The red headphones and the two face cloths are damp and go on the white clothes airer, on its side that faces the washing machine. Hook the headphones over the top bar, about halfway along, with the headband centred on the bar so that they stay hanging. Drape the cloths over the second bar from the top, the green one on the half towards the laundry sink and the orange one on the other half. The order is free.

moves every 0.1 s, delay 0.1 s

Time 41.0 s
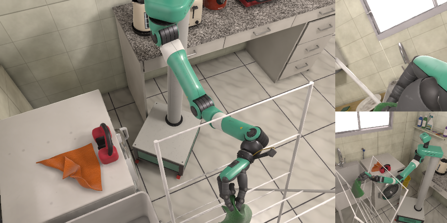C556 R556737312503548412404477484000t527546652i525569653m509555578

R491511521501498500500
R486515530501497500500
R484518535501497500500
R482520538502497500500
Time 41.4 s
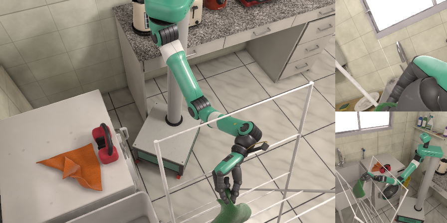C556 R552742323506549413405477481000t527546652i525569653m509555578

R482520539502496500500
R482519539502496501500
R483519538502496501500
R483517536502495500500
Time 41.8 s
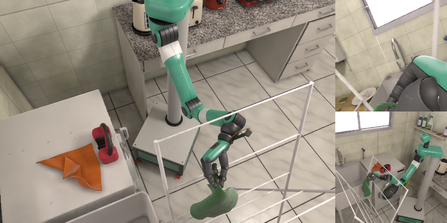C556 R544751340511551415406477474000t527546652i525569653m509555578

R483515534503494500500
R484514533503493501500
R484515532504491501500
R485518529505488500500
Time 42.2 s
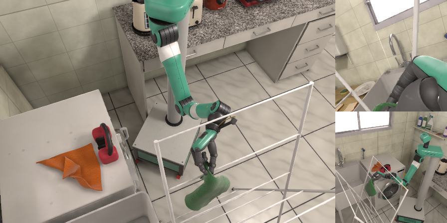C556 R538758356519555418409478464000t528546652i525568653m509555578

R488524521505487500500
R492530513505487501500
R495532505504487501500
R498532500504488500500
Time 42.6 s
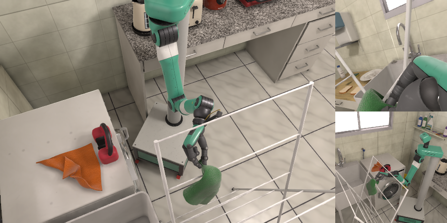C556 R534769365534560428418480446000t528546652i525568653m509555578

R499529497504489500500
R500525496503490500500
R500519496502492500500
R500513497502494500500
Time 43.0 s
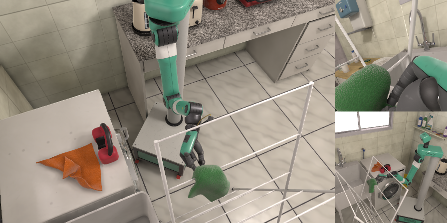C556 R534781364545564437428483432000t528546652i525568653m509555578

R500505499
R500501500
hold
hold
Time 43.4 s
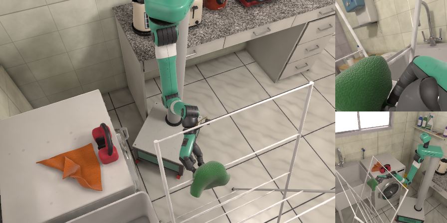C556 R534784363547564440431484429000t528545652i525568653m509555578

hold
hold
hold
hold
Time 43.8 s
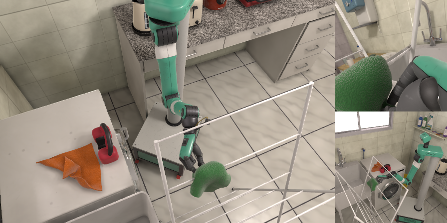C556 R534784363547564439431484429000t528545652i525568653m509555578

hold
hold
hold
hold
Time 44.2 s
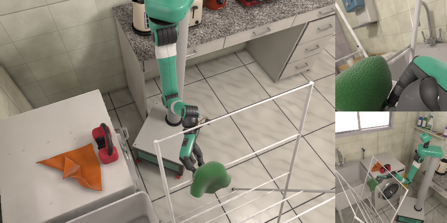C556 R534784363547564439431484430000t528545652i525568653m509555578

hold
hold
hold
hold
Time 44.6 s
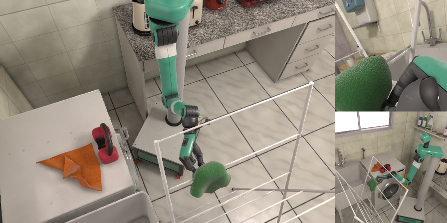C556 R534784363547564439431484430000t528545652i525568653m509555578

hold
hold
hold
hold
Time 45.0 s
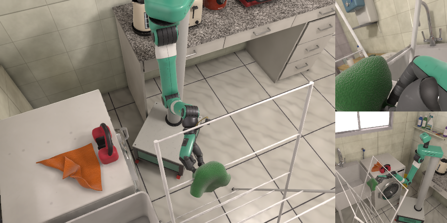C556 R534784363547564439431484430000t528545652i525568653m509555578

hold
hold
hold
hold
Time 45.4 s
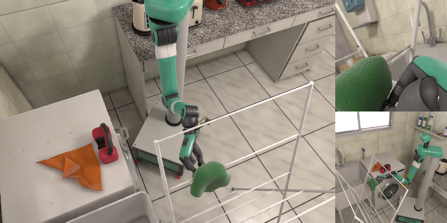C556 R534784363547564439431484430000t528545652i525568653m509555578

hold
hold
hold
hold
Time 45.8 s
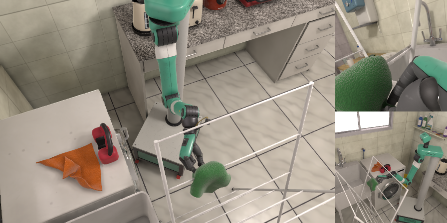C556 R534784363547564439431484430000t528545652i525568653m509555578

hold
hold
hold
hold
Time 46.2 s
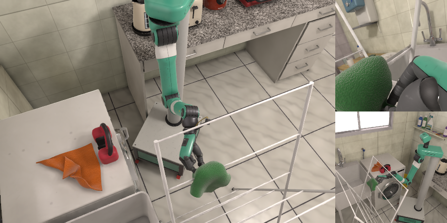C556 R534784363547564439431484430000t528545652i525568653m509555578

hold
R500504500
R500507500
R500508500
R500508500t498529488i505476489
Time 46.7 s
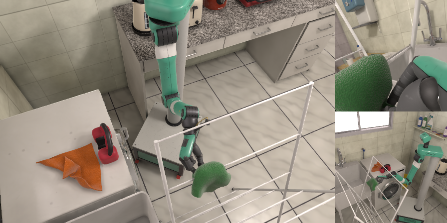C556 R534785363547564439431484430000t528545652i525568653m509555578

Rt497519493i503485494m500500502
Rt495500499i500503500m500499509
Rt494486501i498516502m499500509
Rt493483501i497518502m499500510
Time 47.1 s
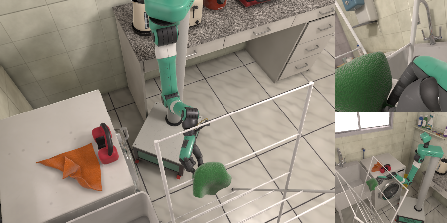C556 R534787363547564439431484430000t526545652i525571653m509554584

Ri498515501m500500506
Rt499494500i499505500m500499504
Rt500499500m500500502
Rt501499500i500501500
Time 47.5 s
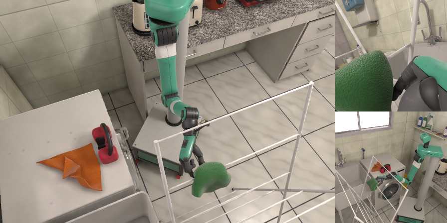C556 R534787363547564440431484429021t521529653i522587655m509554592

R497499504t500494500i499506500
R493497509t500488500i499511500
R488495515t500484500i499515500
R485493519t500482500i499517500
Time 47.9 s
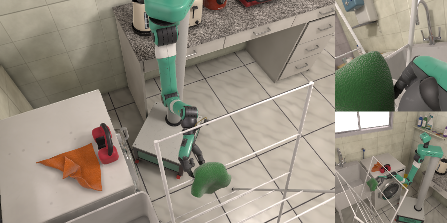C556 R532786366547564439431484429034t521521653i522596655m508555593

R485493522i500512500
R485494521
R481496519
R475497517501501500500
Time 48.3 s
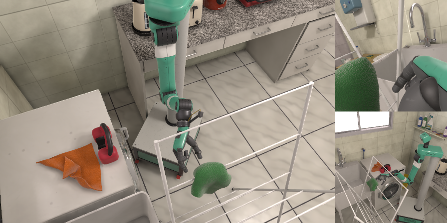C556 R525783375547564439431484430056t521506653i521610655m508555593

R465499516502502500500
R456501515502503500500
R451500512502503500500
R450500508503503500500t500503500i500498500
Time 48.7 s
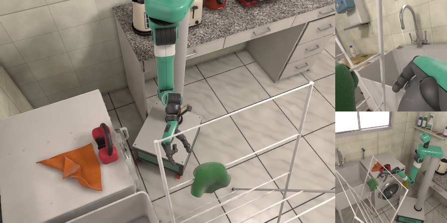C556 R508783383545565439429486431057t521505653i521610655m508555593

R448498503503503500500t500505500i500496500
R448496499502503501500i500496500
R448496494502503501500t500504500i500496500
R449495491503503500500t500504500i500495500
